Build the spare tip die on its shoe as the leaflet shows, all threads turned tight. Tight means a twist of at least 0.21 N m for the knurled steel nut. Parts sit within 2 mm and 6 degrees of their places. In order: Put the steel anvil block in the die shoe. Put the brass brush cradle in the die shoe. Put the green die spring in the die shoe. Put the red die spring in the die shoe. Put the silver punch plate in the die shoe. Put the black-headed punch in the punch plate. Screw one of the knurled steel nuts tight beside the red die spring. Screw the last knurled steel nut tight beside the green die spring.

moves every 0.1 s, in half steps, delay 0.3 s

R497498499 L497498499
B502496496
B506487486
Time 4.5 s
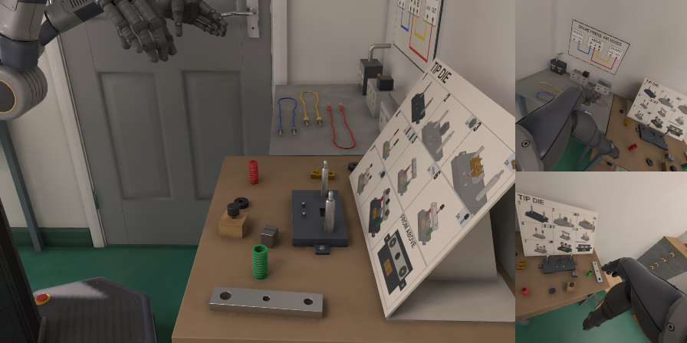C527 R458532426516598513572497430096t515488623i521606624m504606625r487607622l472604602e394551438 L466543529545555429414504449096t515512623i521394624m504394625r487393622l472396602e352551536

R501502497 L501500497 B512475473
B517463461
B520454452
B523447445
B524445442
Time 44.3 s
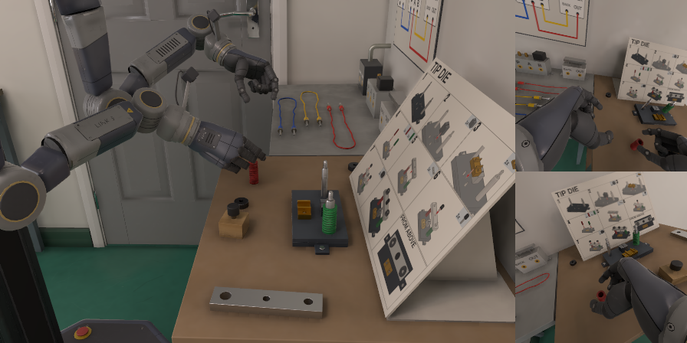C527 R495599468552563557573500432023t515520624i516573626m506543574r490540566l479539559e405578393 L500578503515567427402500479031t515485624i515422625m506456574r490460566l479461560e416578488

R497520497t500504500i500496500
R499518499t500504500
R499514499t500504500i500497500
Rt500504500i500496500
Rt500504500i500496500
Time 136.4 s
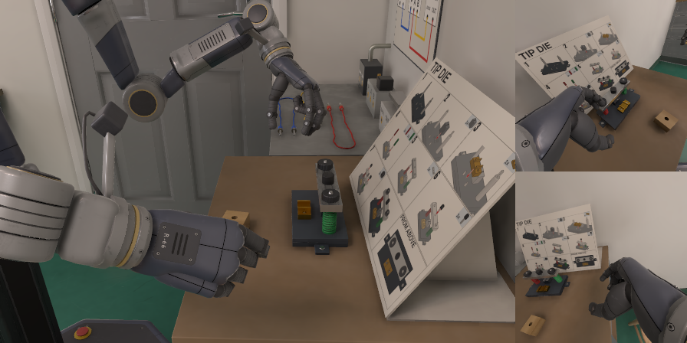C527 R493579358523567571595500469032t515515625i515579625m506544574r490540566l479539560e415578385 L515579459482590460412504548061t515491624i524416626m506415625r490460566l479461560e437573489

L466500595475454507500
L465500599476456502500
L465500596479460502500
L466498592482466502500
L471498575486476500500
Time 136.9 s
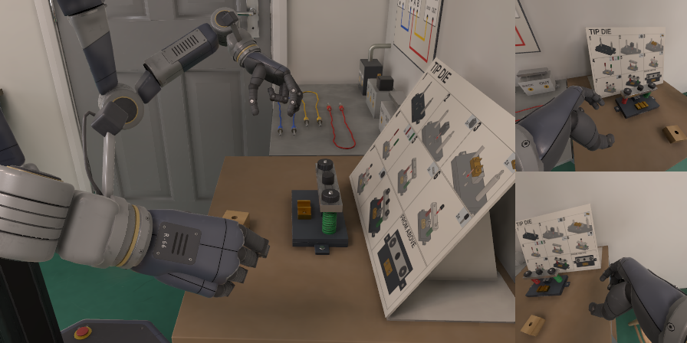C527 R493579358523567571595500469032t515515625i515579625m506544574r490540566l479539560e415578385 L507579484498577436400502505060t515491624i524415626m506415625r490460566l479461560e422577490

L481500553493484499500
L490500529496492499500
hold
hold
hold
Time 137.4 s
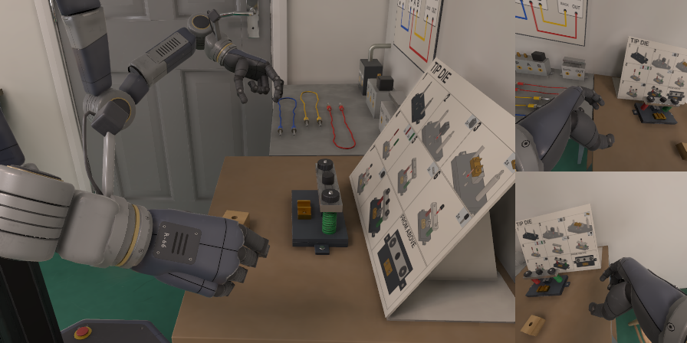C527 R493579358523567571595500469032t515515625i515579625m506544574r490540566l479539560e415578385 L500578504516568428402500479060t515491624i524415626m506415625r490460566l479461560e416578489

hold
hold
L499498499
hold
hold
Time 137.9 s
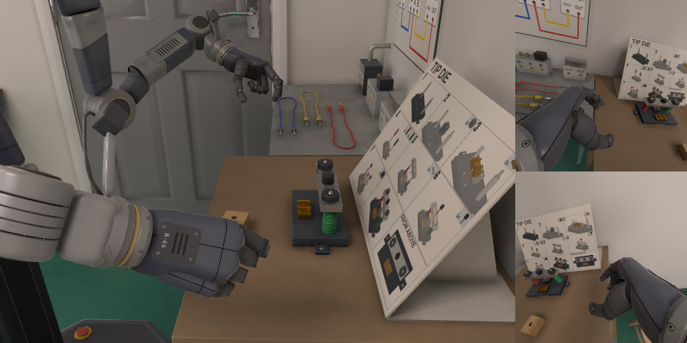C527 R493579358523567571595500469032t515515625i515579625m506544574r490540566l479539560e415578385 L500578504516567427402500479060t515491624i524415626m506415625r490460566l479461560e416578489

hold
L497500500
hold
hold
hold
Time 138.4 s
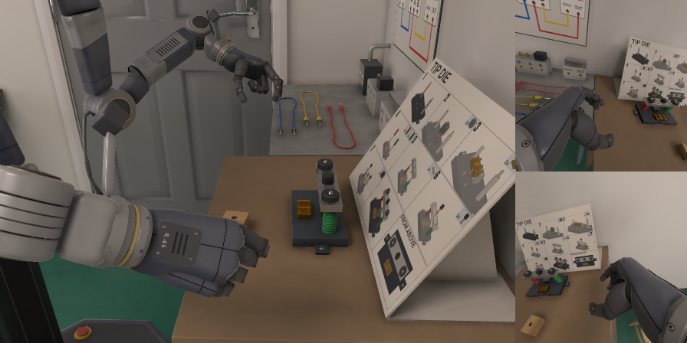C527 R493579358523567571595500469032t515515625i515579625m506544574r490540566l479539560e415578385 L500578504516567427402500479060t515491624i524415626m506415625r490460566l479461560e416578489

done
